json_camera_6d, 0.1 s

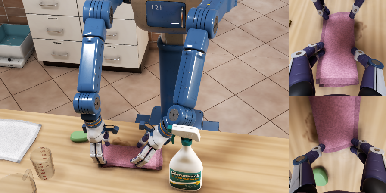R -146 198 1450, 17 75 64, -18 66 -73, 66, tips 0 -42 146, 12 41 146, -12 41 146. L -24 200 1430, -61 58 55, 14 -60 79, 68, tips 0 43 145, 12 -42 147, -12 -42 147. Camera 1113, -5 -75 -66
{"right": {"position": [-0.146, 0.198, 1.450], "rotation": [0.969, -0.010, -0.249, -0.181, 0.660, -0.729], "gripper": 0.066, "thumb": [0.000, -0.042, 0.146], "index": [0.012, 0.041, 0.146], "middle": [-0.012, 0.041, 0.146]}, "left": {"position": [-0.024, 0.200, 1.430], "rotation": [-0.784, -0.552, -0.284, 0.138, -0.600, 0.788], "gripper": 0.068, "thumb": [0.000, 0.043, 0.145], "index": [0.012, -0.042, 0.147], "middle": [-0.012, -0.042, 0.147]}}

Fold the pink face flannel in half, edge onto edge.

{"right": {"position": [-0.146, 0.199, 1.453], "rotation": [0.968, -0.007, -0.251, -0.183, 0.666, -0.723], "gripper": 0.067, "thumb": [0.000, -0.043, 0.145], "index": [0.012, 0.041, 0.147], "middle": [-0.012, 0.041, 0.147]}, "left": {"position": [-0.014, 0.202, 1.428], "rotation": [-0.805, -0.530, -0.266, 0.138, -0.603, 0.786], "gripper": 0.067, "thumb": [0.000, 0.043, 0.145], "index": [0.012, -0.043, 0.147], "middle": [-0.012, -0.042, 0.146]}}
